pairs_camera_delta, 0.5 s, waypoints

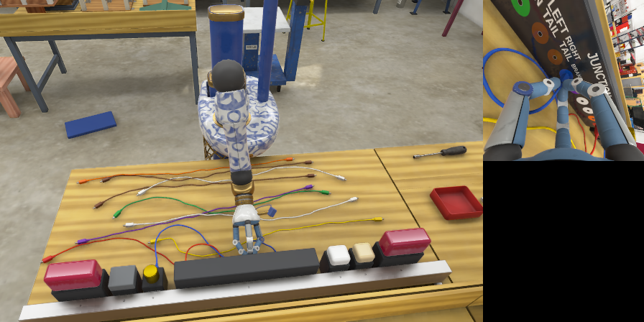R 24 283 992, 10 95 -30, -82 -10 -56, 4, tips 0 -14 145, 6 3 144, -8 3 146. Base. Camera 962, 2 -70 -72

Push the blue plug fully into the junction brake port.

position x=+2 y=+6 z=-8 rotation rx=-0.3 ry=-0.1 rz=-0.3 grip=-3 thumb thumb_x=+0 thumb_y=+13 thumb_z=-6 index index_x=-16 index_y=-9 index_z=-11 middle middle_x=+20 middle_y=-10 middle_z=-13 | base forward=+0 left=+0 turn_left=+0.0
